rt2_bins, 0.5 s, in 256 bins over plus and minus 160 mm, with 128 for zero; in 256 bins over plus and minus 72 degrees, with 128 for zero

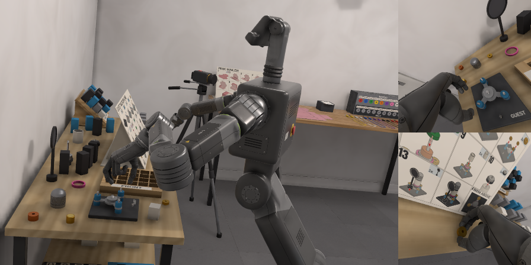R 585 -429 16, 0 0 -100, 100 6 0, 21, tips 14 27 125, 24 63 126, 6 63 126, -10 41 66, -21 39 60. L 358 322 133, 0 0 -100, -81 -59 0, 45, tips 15 -17 124, 24 -77 126, 7 -76 126, -10 -40 66, -22 -39 60. Base. Camera -297 1441 690, 33 -90 -27, -92 -38 14

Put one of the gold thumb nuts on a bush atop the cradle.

0 128 128 128 128 128 128 242 129 128 126 127 126 127 128 127 127 128 128 124 128 129 124 128 128 128 128 128 128 135 128 128 128 128 128 128 128 128 128 128 128 128 128 128 128 128 128 128
